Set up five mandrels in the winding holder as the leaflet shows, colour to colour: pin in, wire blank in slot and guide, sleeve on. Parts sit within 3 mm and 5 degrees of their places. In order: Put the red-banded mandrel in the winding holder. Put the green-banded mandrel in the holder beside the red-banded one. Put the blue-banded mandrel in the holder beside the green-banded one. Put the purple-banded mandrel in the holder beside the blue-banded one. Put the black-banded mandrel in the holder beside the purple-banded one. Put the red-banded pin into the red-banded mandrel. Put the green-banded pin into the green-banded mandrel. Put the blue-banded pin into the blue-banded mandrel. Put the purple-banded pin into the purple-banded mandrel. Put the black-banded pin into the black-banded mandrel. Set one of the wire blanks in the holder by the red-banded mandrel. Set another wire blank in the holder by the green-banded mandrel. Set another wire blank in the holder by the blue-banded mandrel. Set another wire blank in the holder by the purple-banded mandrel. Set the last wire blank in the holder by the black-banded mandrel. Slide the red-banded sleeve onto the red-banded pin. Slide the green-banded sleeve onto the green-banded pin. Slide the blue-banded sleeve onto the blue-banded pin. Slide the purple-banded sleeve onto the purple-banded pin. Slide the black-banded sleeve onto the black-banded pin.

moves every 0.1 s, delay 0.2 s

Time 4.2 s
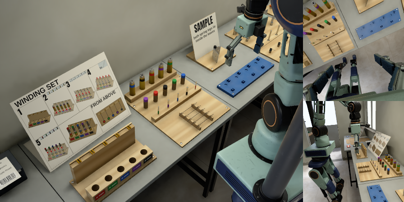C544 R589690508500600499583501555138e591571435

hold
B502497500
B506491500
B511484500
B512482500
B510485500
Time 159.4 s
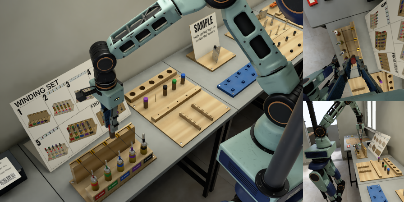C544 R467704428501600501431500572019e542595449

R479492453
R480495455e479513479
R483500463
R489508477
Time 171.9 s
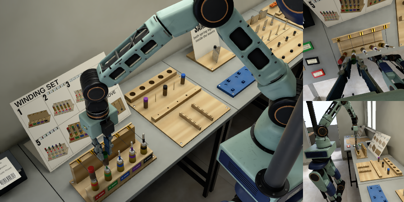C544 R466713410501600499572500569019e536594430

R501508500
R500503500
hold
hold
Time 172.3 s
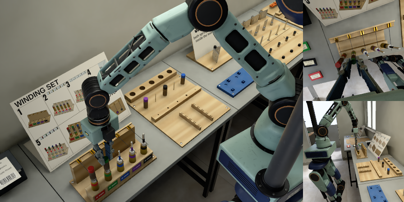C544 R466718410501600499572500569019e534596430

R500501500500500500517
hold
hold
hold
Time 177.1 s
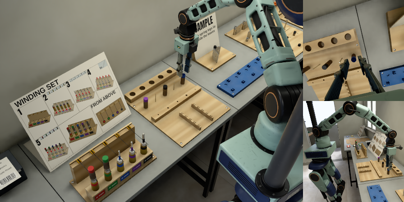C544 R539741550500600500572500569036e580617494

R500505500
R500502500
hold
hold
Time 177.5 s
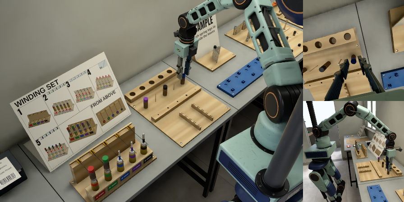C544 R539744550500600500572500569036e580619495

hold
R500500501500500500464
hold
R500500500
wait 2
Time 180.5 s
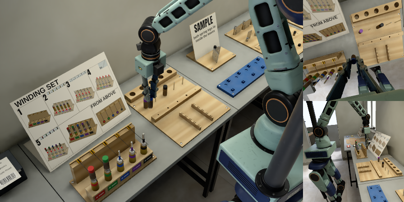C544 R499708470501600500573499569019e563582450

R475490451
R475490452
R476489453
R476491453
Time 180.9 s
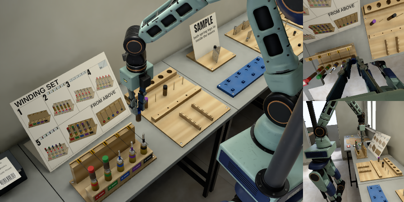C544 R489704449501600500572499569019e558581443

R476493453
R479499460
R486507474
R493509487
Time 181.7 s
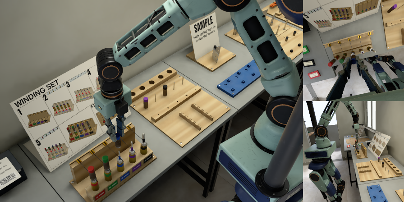C544 R476703423501600500572499569019e548585435

R501501497
R502503493499500500500
R502505492
R501505495
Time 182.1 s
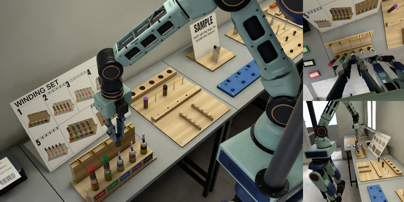C544 R476703422501600500572500569019e548585435

R500505499
R500506500
R500509500
R500514500500499500500
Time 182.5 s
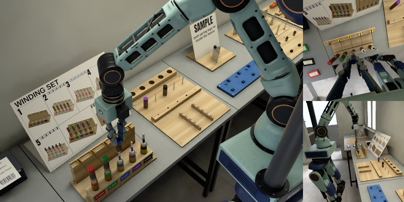C544 R476706420501600499572500569019e547586435

R500519500
R500521500
R501518500
R500511500
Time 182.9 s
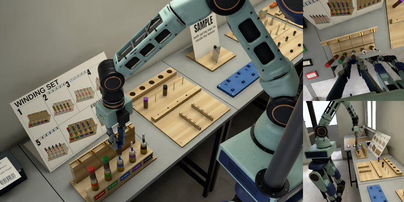C544 R476713420501600499572500570019e543589436

R500505500
hold
hold
hold
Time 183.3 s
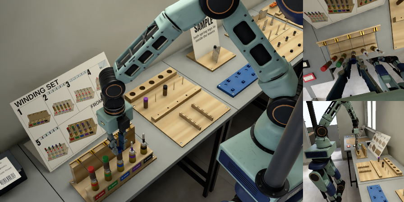C544 R476717420501600499572500570019e541590436

R500501500500500500517
hold
hold
hold
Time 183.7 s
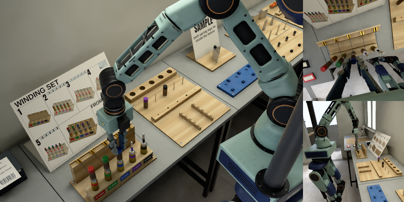C544 R477718420501600499572500570030e541590436

R500498500
R500488500
R501478503e511492503
R504477516
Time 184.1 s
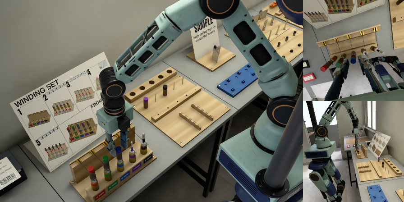C544 R477716420501600499572500570036e542589436

R508485533
R510498544
R512509548
R512515550
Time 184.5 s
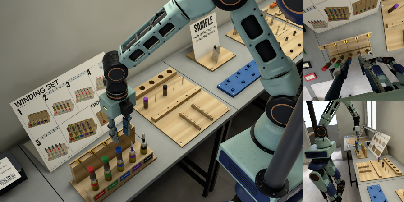C544 R479709433500600499572500570036e549586441

R512515550
R512515550
R512516551
R512515551
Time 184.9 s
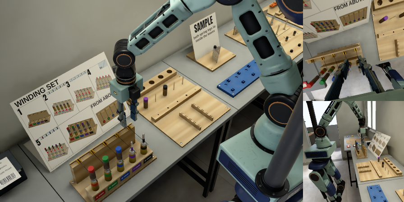C544 R484716455501600499572501570036e551589451

R512514549501500500500
R513515550
R512515550e507515526
R512515551e508517527
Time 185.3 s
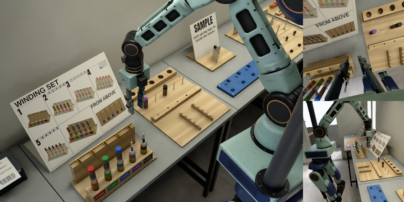C544 R489722477501600499572500570036e553594461

R512515550
R512518547
R511520543
R508520531
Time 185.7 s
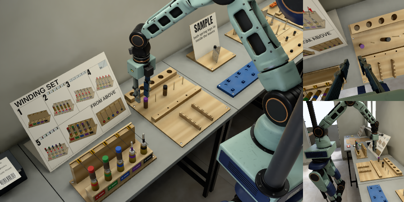C544 R494730499501600499572501570036e556603473

R504518518
R501510507
hold
hold
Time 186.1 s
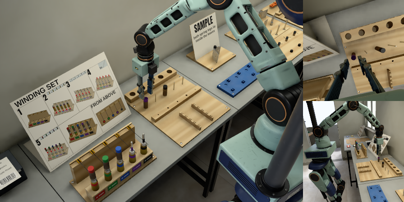C544 R496737508500600499572501570036e555610479

hold
R499507500
R499513500501501500500
R499515500
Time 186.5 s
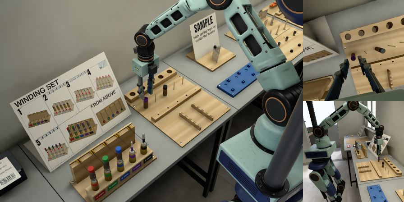C544 R496738508500600499572500570036e555610479

R499512500
R500508500
R500505500
hold
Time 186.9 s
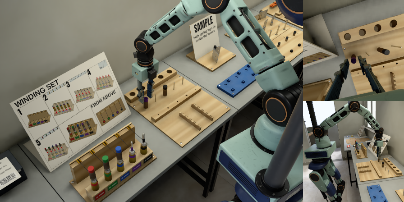C544 R496743508500600500573500569036e553613479

hold
hold
R500500500500500500464
hold
hold
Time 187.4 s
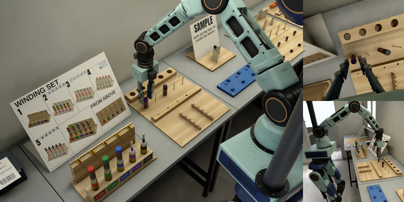C544 R496744508500600500573500569036e553613479

hold
hold
hold
R500495500
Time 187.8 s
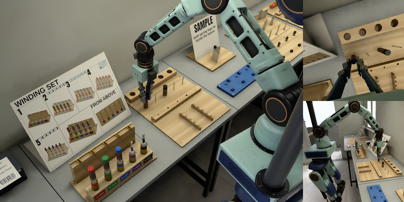C544 R496744508500600500573500569019e553613479

R500486500
R500477500
R500471500
R499467493
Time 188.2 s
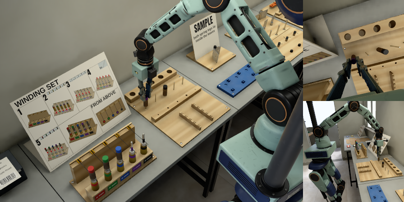C544 R496738508500600500573500569019e554610478

R498465481
R495467468e507474481
R493474458
R493480453
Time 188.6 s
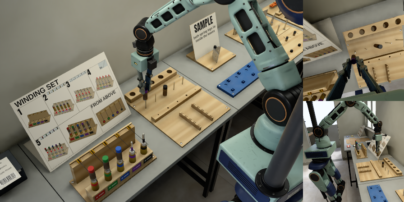C544 R495724500500600500572500569019e558599471

R492481450
R492481451
R492482451
R493482451499500500500
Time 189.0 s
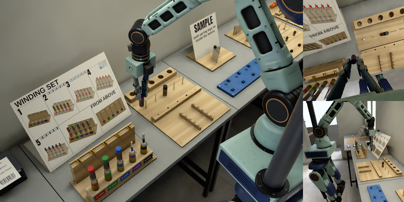C544 R492715479500600501572499569019e558590460

R493481450
R492481450
R492482451
R492483450
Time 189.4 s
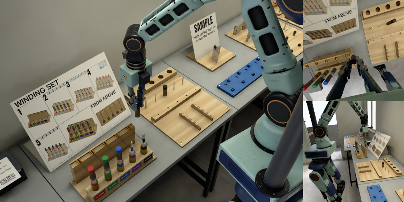C544 R489707457500600500573500569019e558583448

R493485451
R494492459
R495502471
R497507484
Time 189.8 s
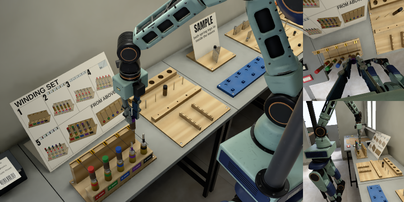C544 R486701437500600501573499569019e558580439

hold
hold
hold
R501503495499500501500
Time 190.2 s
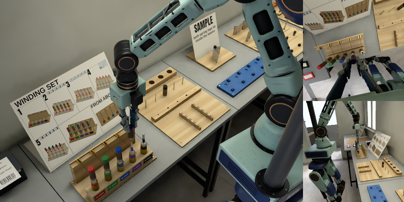C544 R486703432500600500572500569019e556581438

R502507490
R502507492499499501500
R501506497
R500506500e497504505
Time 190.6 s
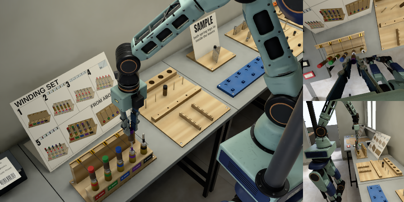C544 R486705430499600499572501569019e556581438

R500507500
R500511500
R500516500
R500520500
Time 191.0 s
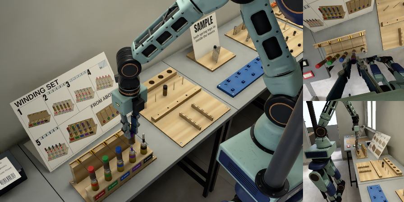C544 R487709429499600498572502570019e554583440

R500521500
R500515500
R501508500
hold
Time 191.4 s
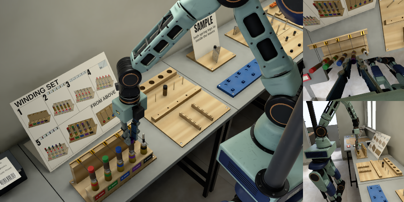C544 R486717430499600499572502570019e549586441

hold
R500502500
hold
R500502500500500499517
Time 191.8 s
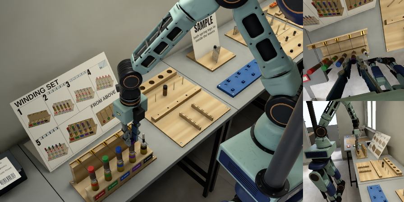C544 R487717430499600499572502569019e549586441

hold
R500502499500500500500
hold
R500498500
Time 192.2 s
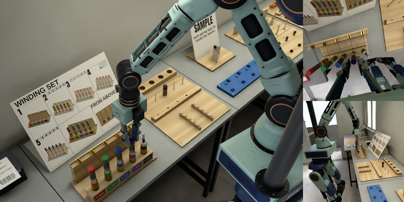C544 R487718430500600499572501569036e549586441

R500488500
R501478503
R506477516
R511483533
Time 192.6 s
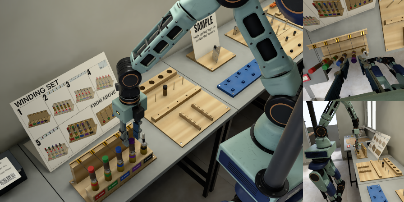C544 R487713430499600499572501570036e552584440

R514496544
R515507549
R516513550
R517513551e507507524
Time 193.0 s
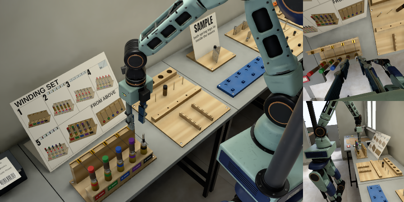C544 R492710447499600498572502570036e559582446

R516513550e507509525
R516513551501500499500e506510524
R517514551
R516513550
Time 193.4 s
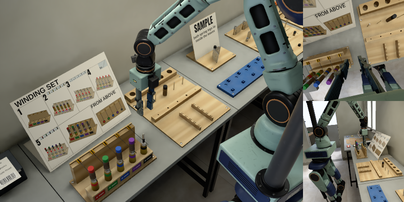C544 R499716470500600498572501570036e562586457

R517513551
R517513550
R517513550
R516513550
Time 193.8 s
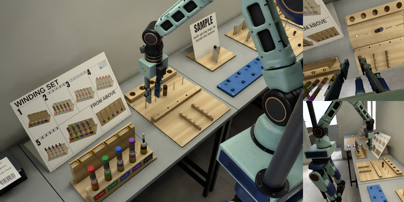C544 R506722492500600498572501570036e565592468

R516513551
R517514550
R516516549502501500500
R515517544e507524522
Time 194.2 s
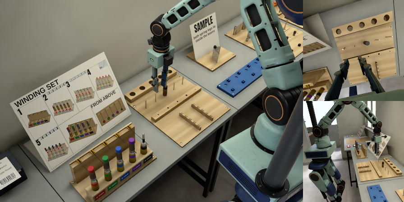C544 R513728515500600498572501569036e568601479

R510518531501500500500
R505518517
R502511507
hold
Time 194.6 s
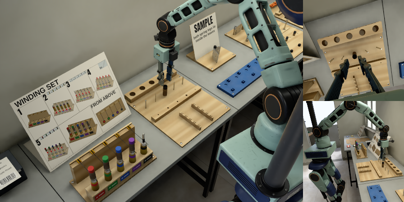C544 R517736529500600499572501569036e570610487

hold
hold
hold
hold
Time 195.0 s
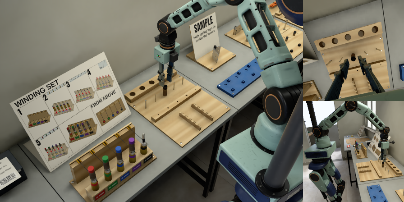C544 R518737529500600500572500569036e570611487

R500506499
R500513499
R500515499
R500513500
R500508500
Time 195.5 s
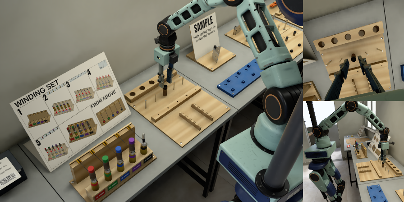C544 R517741529500600499572500569036e569613488

R500505500
hold
hold
hold
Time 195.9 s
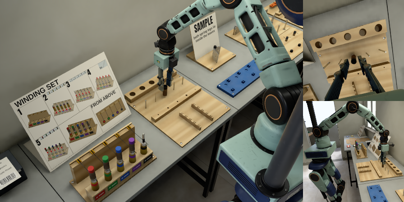C544 R517744529500600500572500569036e568615489

R500500500500500500464
hold
hold
hold
hold
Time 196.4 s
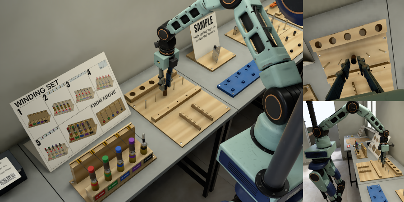C544 R518744529500600500572500569020e568615489

hold
R500495500
R500486500
R500477500
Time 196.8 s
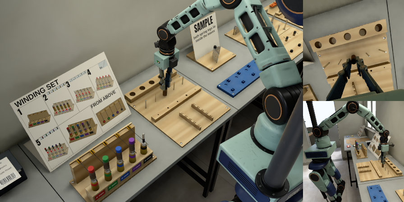C544 R517743529500600500572500569019e568614488

R500471500
R498467493
R495465481
R491468468
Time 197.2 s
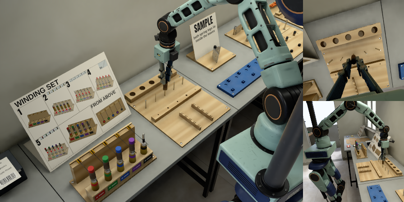C544 R517731528500600500572500569019e570606484

R488475457
R487482452
R486484450
R487484450e498481478
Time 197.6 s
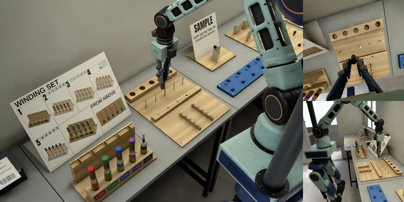C544 R513720511500600500572500569019e570594473

R487484451
R487484452
R487484451
R487484451
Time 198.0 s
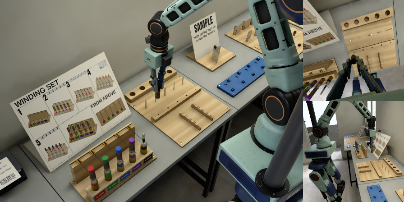C544 R507713489500600500572500569019e569586462

R487483450
R487484451499500500500
R487484451
R486485451
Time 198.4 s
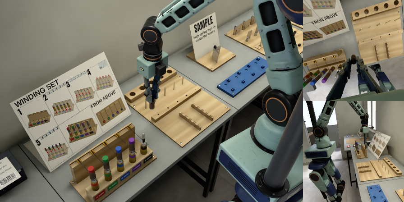C544 R502706467500600500572500569019e568580450

R486487450
R489494458
R492504471
R496508485
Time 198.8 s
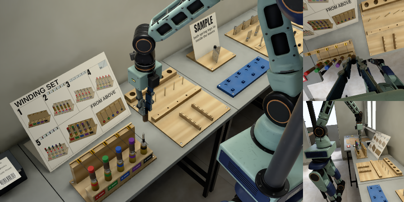C544 R497701446501600500572499569019e566577441

hold
R500500500
hold
R500500500
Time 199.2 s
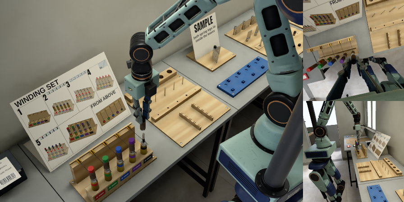C544 R496703442500600500572500569019e564578441

R501501497
R502504492499500500500
R502506491
R501506496
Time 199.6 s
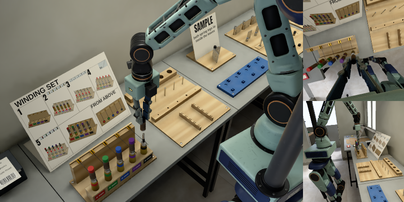C544 R496704441501600499572500569019e564578441

R500505500
R500506500
R500509500
R500514500
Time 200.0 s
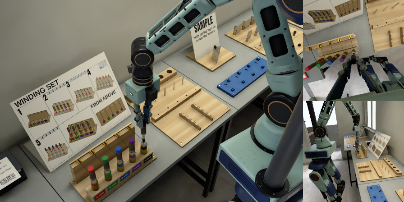C544 R497706439501600499572501569019e562579441

R500518500
R500522499
R500518500
R500512500
